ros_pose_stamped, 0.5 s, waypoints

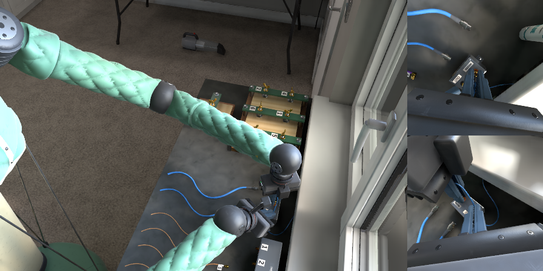R 870 232 902, 48 64 -60, 80 -60 0, 1. L 876 291 896, -1 1 -100, 88 47 0, 7. Camera 857 -421 1931, -20 65 -73, 96 29 0
right_pose: {position: {x: 0.8695, y: 0.2322, z: 0.9020}, orientation: {x: -0.801, y: -0.400, z: -0.399, w: 0.198}}
right_gripper: {position: 0.0010}
left_pose: {position: {x: 0.8757, y: 0.2908, z: 0.8963}, orientation: {x: -0.517, y: -0.856, z: -0.002, w: 0.005}}
left_gripper: {position: 0.0073}

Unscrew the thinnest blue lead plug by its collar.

right_pose: {position: {x: 0.8696, y: 0.2323, z: 0.9020}, orientation: {x: -0.801, y: -0.400, z: -0.399, w: 0.199}}
right_gripper: {position: 0.0011}
left_pose: {position: {x: 0.8768, y: 0.2896, z: 0.8966}, orientation: {x: -0.548, y: -0.837, z: 0.001, w: 0.002}}
left_gripper: {position: 0.0223}
